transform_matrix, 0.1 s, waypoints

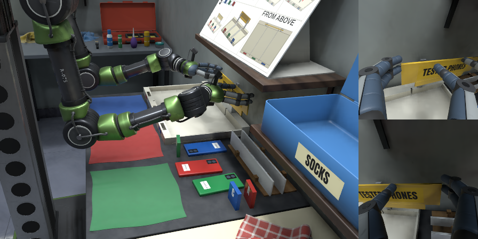R 659 -207 200, 99 10 -12, 10 -100 -2, 91, tips 0 -55 145, 12 53 147, -12 54 146. L 663 -5 198, 91 -39 -13, -39 -92 5, 65, tips 0 41 146, 12 -41 146, -12 -41 147. Base. Camera 137 -1103 625, 28 84 -47, 95 -30 3
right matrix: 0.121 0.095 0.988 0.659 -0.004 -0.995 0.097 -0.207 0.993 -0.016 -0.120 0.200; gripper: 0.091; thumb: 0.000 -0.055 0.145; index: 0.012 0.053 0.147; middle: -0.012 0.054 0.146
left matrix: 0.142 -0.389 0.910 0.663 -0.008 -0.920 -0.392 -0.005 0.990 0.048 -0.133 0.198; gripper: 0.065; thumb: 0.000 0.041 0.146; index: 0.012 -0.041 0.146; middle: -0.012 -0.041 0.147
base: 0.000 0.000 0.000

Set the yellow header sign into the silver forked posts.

right matrix: 0.133 0.117 0.984 0.660 -0.010 -0.993 0.120 -0.168 0.991 -0.026 -0.131 0.203; gripper: 0.077; thumb: 0.000 -0.054 0.145; middle: -0.012 0.033 0.147
left matrix: 0.152 -0.394 0.906 0.665 -0.009 -0.918 -0.397 0.026 0.988 0.053 -0.143 0.201; gripper: 0.051; middle: -0.012 -0.021 0.144
